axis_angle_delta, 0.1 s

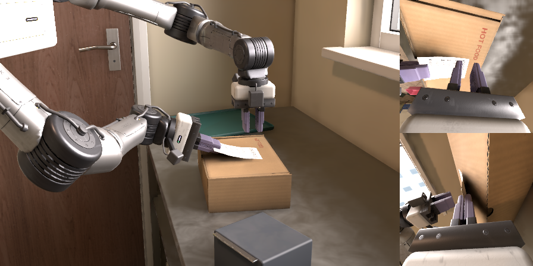R 443 192 104, 88 34 -34, -32 -12 -94, 0. L 519 265 137, 0 0 -100, 93 36 0, 20. Base. Camera 704 -791 466, -27 91 -31, 96 28 -2

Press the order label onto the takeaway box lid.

right position: 0.0 0.0 0.0; gripper: 0.0
left position: 0.9 -3.3 -2.0; rotation: -0.29 -0.94 0.17 0.1
base: 0.0 0.0 0.0
